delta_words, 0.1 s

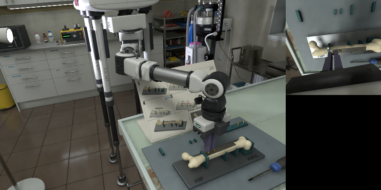R 189 450 485, 0 100 -1, 88 1 47, 7. Base. Camera 552, -3 45 89, 100 7 0

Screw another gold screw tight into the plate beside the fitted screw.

R down 5 near 1 close 7
